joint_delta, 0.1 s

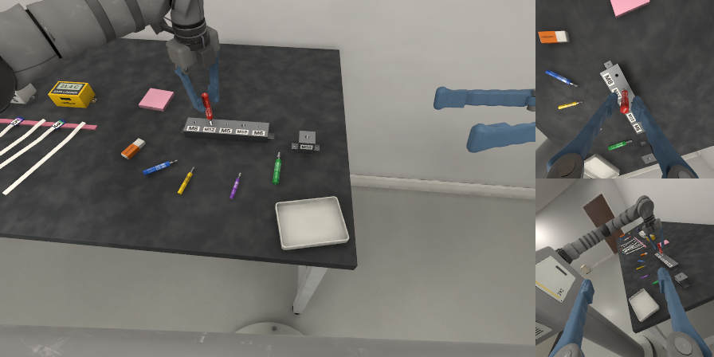R joints 14 38 24 119 -96 116 -57, 387 -248 295, 9 98 -19, 92 -15 -35, 124. L joints 87 28 -87 74 -129 111 60, 630 170 102, 0 0 -100, 76 -65 0, 27. Camera 91 2 565, 56 2 -83, 3 -100 0

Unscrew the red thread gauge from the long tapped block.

L531501446501559456118500
